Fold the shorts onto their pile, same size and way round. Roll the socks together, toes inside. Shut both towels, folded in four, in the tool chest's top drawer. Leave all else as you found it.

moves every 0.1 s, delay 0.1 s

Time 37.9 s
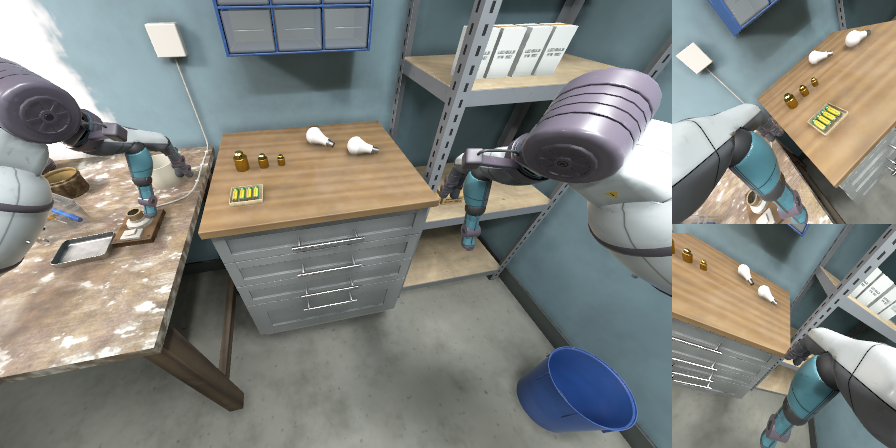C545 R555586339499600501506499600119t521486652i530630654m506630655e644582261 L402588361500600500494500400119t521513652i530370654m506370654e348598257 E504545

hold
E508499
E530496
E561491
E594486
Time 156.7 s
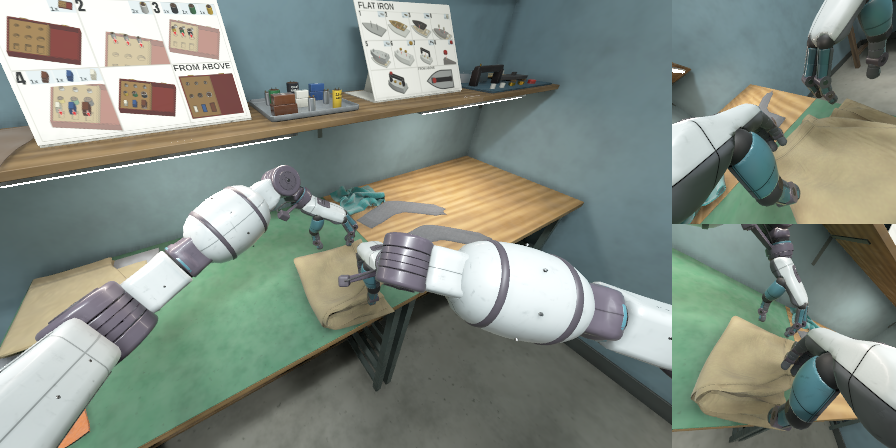C538 R515629354502600509494491599070t521513653i530603655m506603654e628589288 L492635397509600503402510485070t521487653i530397655m506397654e398601306 E500537

R475503497500516498500e460515526 L479500497501499499500
R475504497500515498500e458513525 L479500497
R476504498500515498500 L479501497500499499500
R476504498500516497500 L479500498
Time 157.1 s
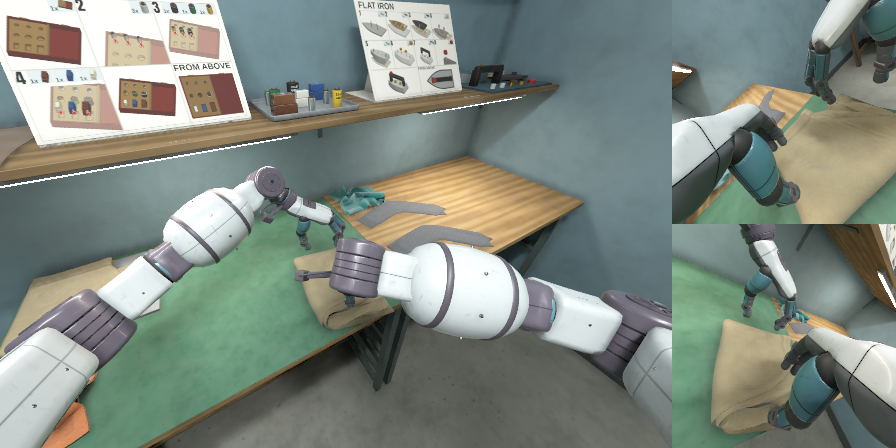C538 R505630353505599509517490598070t521513653i530603655m506603654e612596298 L483635396511599504402511484070t521487653i530397655m506397654e391602302 E500537

R476503497500516498500e455508521 L479500498500499499500
R477503497500514498500e465481528 L480500498501499499500
R479503498500512498500e472451537 L483501497
R480502499500513498500e470433541 L483500498
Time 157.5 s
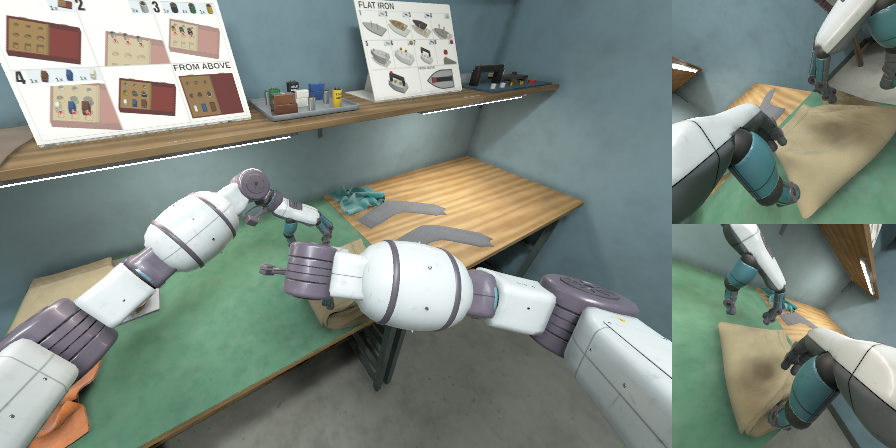C538 R495632352509599508539489592070t521513653i530603655m506603654e595597308 L474635395512599506402513483070t521487653i530397655m506397654e385602298 E500537

R480502499499515499500e462432537 L481501498500499499500
R483501499499513499500e465447526 L483500499
R491500499e480473512 L491499499
L499500499
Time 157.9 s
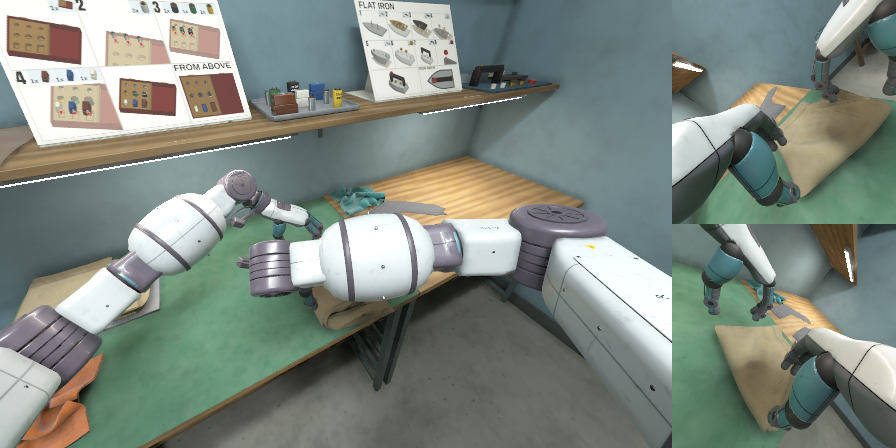C538 R488633351513599507555487582070t521513653i530603655m506603654e581571323 L467635394513599506403514482070t521487653i530397655m506397654e381602295 E500537

R502500500500500500500
R501500500
hold
hold
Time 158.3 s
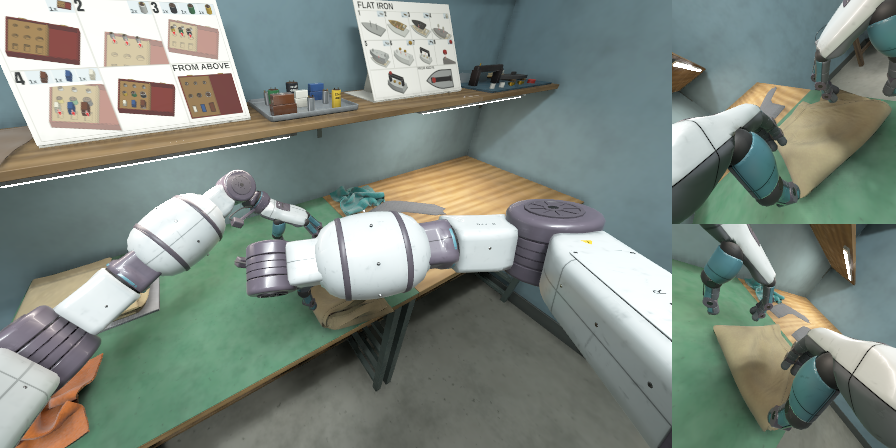C538 R487633351513599506555487582070t521513653i530603655m506603654e578569324 L467635394513599506403513482070t521487653i530397655m506397654e380602295 E500537

hold
L500500500
hold
hold
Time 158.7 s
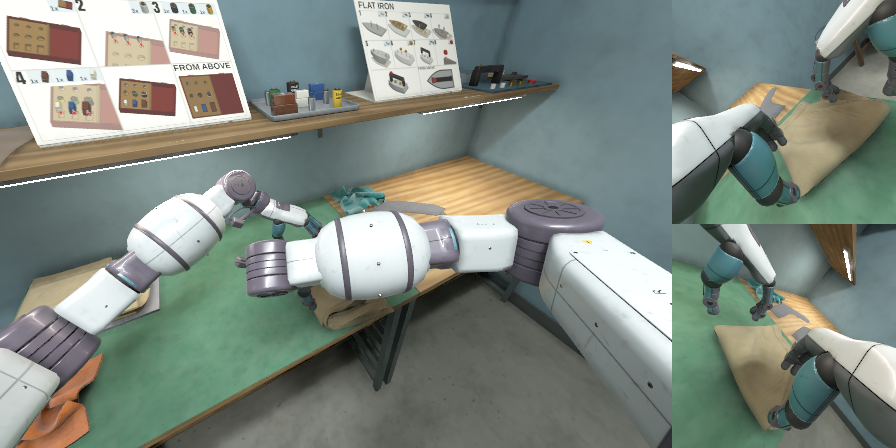C538 R488633351513599506555488582070t521513653i530603655m506603654e579569324 L467635394513599506403513482070t521487653i530397655m506397654e380602295 E500537

hold
R497507500e496494502 L499508498
R494515499e491488505 L500515496
R493518499e488486506 L500518495
R493517499e488487505 L500517496
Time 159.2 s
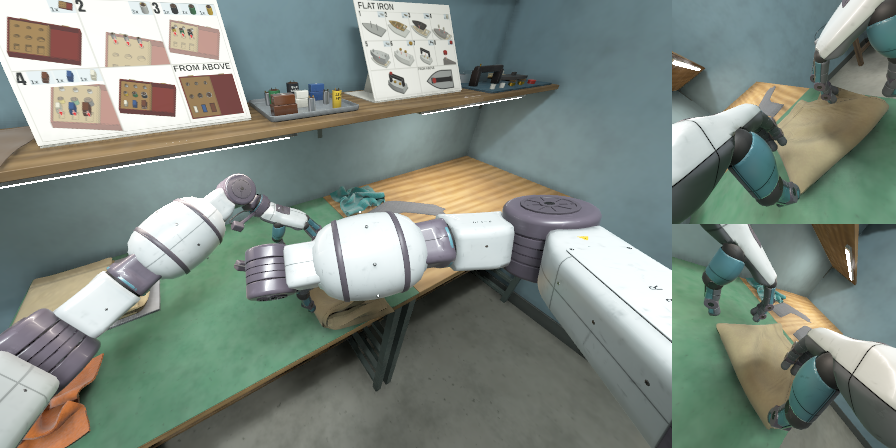C538 R486637351513599506555488582070t521513653i530603655m506603654e575565326 L467639393513599506403513482070t521487653i530397655m506397654e380605293 E500537

R496514499e491491503 L500514497
R499513499e494494502 L500514498
R501514500e496494502 L500514500
R500513501e495494502 L500513501
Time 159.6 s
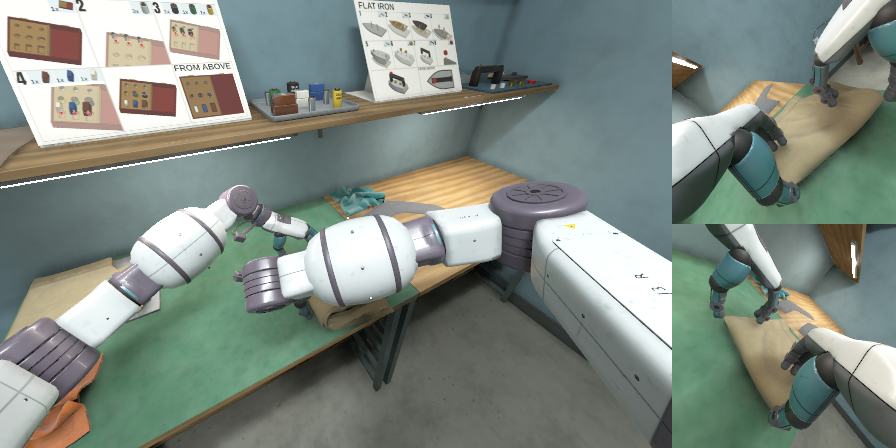C538 R485643351513599506555487582070t521513653i530603655m506603654e572563327 L467645392513599506403513482070t521487653i530397655m506397654e380606292 E500537

R500513500e495495502 L501513500
R500512499e495495502 L501513500
R500509500e495493502 L500509500
R500505500e495492502 L500505500
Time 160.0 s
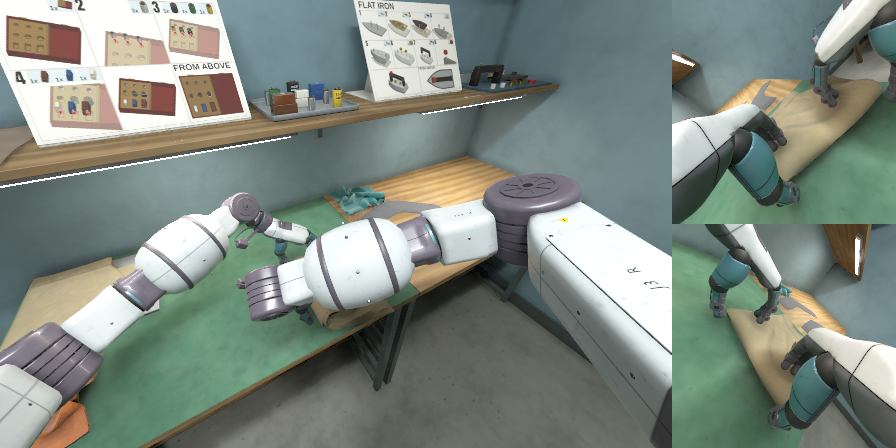C538 R485648351513599506555487582070t521513653i530603655m506603654e570560327 L467651392513599506403513482070t521487653i530397655m506397654e381608291 E500537

R500503500e497495501 L500504500
R500504500 L500505500
R500504501 L500504500
R500504500 L500505500
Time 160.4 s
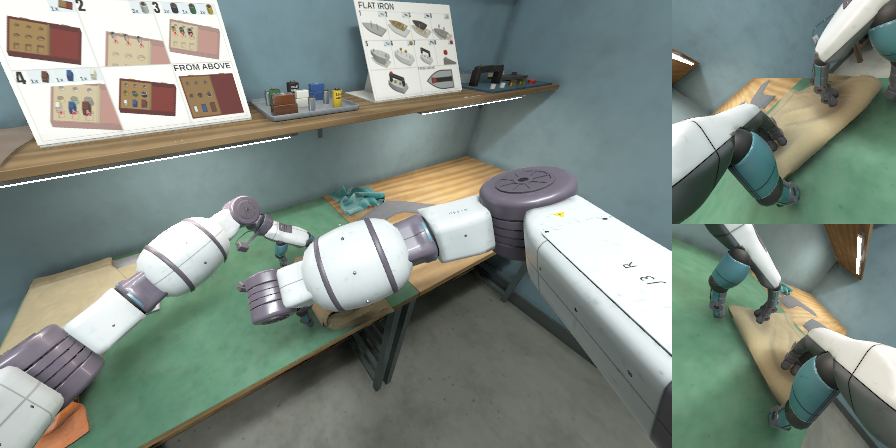C538 R485650351513599506555487582070t521513653i530603655m506603654e568558328 L467653392513599506403514482070t521487653i530397655m506397654e381609291 E500537

hold
L500502500
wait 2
Ri500500499 Lt501500500
hold
R501501501
hold
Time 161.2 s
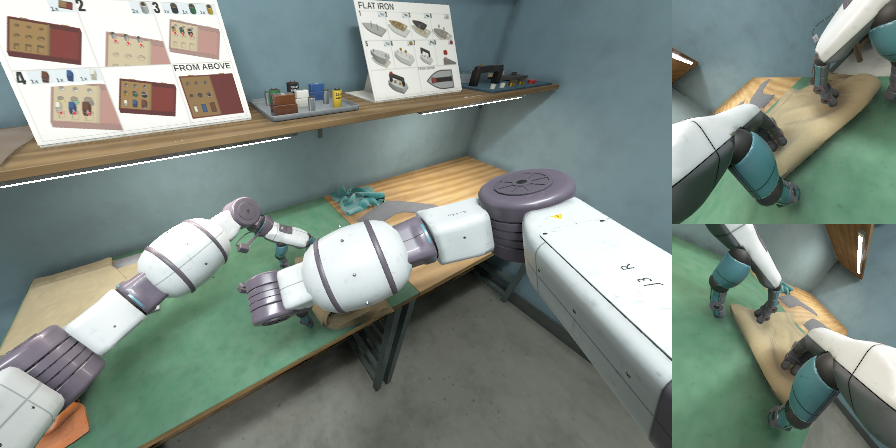C538 R485651351513599506555487582070t521513653i530603654m506603654e568559328 L467654392512599506403513482070t521487653i530397655m506397654e381609291 E500537

Ri500500501 Li500499500
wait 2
Lt501500501
Rt501501499
hold
R500502501i500500499 Li500501500
R500504500
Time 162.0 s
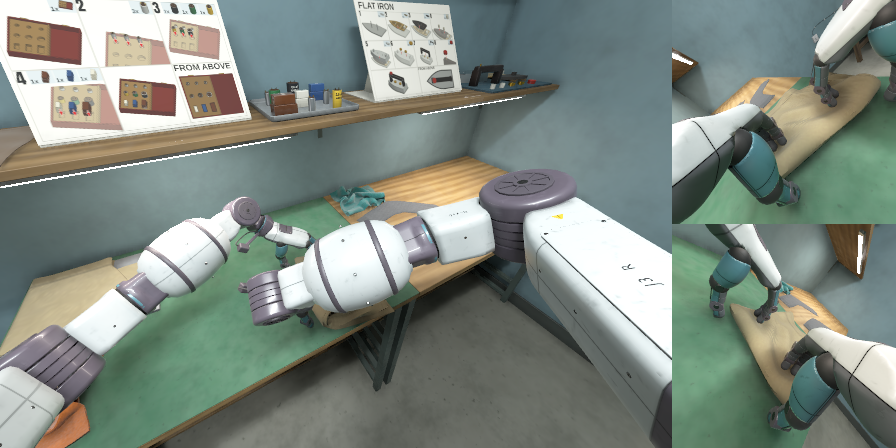C538 R485651351513599506555488582070t522513653i530603655m506603654e569559328 L467654392512599506403513482070t521487654i530396655m506397654e381609291 E500537

R500504500t500500501 Lt501500500
hold
R500504501500500500500
hold
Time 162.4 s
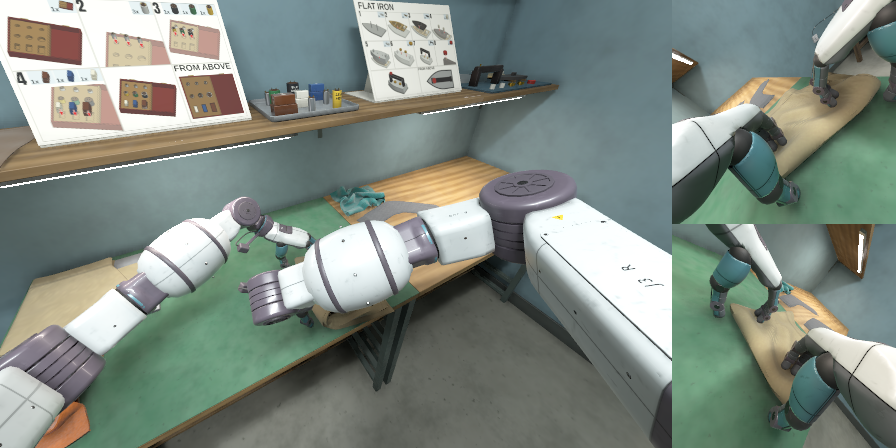C538 R485652351512599506555488582069t521514653i530603654m506603654e569559328 L467654392512599506403513482070t521487654i530397655m506397654e381609291 E500537

Rt500500501i500499500 Lt501501499i500501500m500501500
R501504500t500504500i500495500m500496500 Lt500498499i500504500m500504500
R501503501i500494501m500495500 L502502501t500496500i500505500m500505500
R502503502m500495500 Lt500495500i500505500m500505500
